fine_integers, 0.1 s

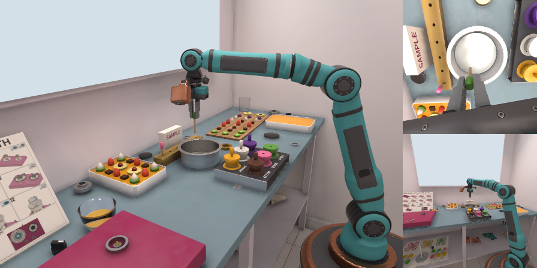R 647 435 207, 0 0 -100, -91 -42 0, 14. Base. Camera -202 1181 524, 69 -64 -33, -68 -73 -2
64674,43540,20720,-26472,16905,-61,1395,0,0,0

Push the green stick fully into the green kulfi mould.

58881,39167,21227,-26478,16922,-25,3,1,-15,-1
